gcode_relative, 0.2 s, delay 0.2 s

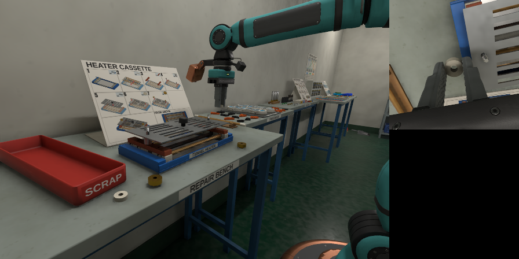R 497 292 131, 0 0 -100, -46 89 0, 23. Camera -136 673 217, 89 -39 -25, -40 -92 3

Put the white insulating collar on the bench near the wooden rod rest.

G91 G1 X6.1 Y-53.0 Z-2.7 A0.0 B0.0 C0.0 S0.5
